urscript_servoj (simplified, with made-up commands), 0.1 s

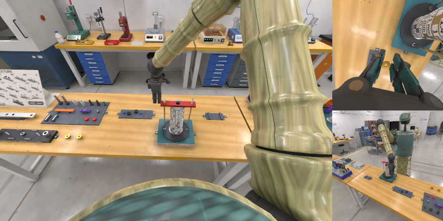R joints 131 13 22 100 -39 -41 144, 765 -134 216, 1 0 -100, -96 29 -1, 23. Torso joints 712. Base. Head -15 46. Camera 128 -22 781, 67 -18 -72, -26 -97 0
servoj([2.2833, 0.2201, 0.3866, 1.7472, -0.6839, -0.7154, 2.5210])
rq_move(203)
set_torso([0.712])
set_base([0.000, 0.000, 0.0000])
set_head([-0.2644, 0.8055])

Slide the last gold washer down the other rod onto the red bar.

servoj([2.3767, 0.2799, 0.3766, 1.8244, -0.6923, -0.7582, 2.5101])
rq_move(212)
set_base([0.000, 0.000, 0.0001])
